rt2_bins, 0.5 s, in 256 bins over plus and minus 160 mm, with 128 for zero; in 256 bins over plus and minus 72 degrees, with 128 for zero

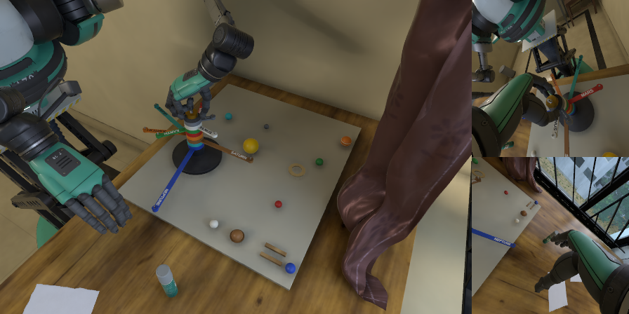R 462 -119 171, 0 0 -100, 100 0 0, 96, tips 15 -12 123, 21 106 124, 4 106 125, -13 107 122, -28 104 102. L 449 183 165, 0 1 -100, 90 44 0, 36, tips 15 -21 124, 24 -72 125, 6 -72 125, -10 -40 61, -21 -40 56. Base. Camera 835 -269 641, -34 58 -74, 86 50 0

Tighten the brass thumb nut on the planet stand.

0 128 128 128 128 128 128 0 128 128 128 128 128 128 128 128 128 128 128 128 128 128 128 128 128 128 128 127 232 160 128 128 128 127 129 128 128 128 128 128 128 130 128 128 129 128 128 128
